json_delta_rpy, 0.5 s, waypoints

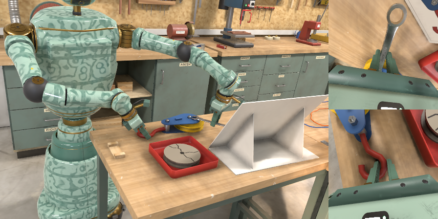R 477 163 16, 12 59 -80, 98 -20 0, 21. L 569 453 61, -18 -3 -98, 39 -92 -4, 17. Base. Camera 1438 -412 622, -76 52 -40, 53 84 8

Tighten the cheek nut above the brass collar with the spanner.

{"right": {"position": {"x": -0.5, "y": -0.9, "z": -1.0}, "rotation": {"roll": -0.1, "pitch": -0.2, "yaw": 1.3}, "grip": 0.00}, "left": {"position": {"x": -6.0, "y": -0.9, "z": 2.4}, "rotation": {"roll": -0.4, "pitch": -0.7, "yaw": 1.8}, "grip": 0.00}, "base": {"forward": 0.0, "left": -0.1, "turn_left": 0.0}}
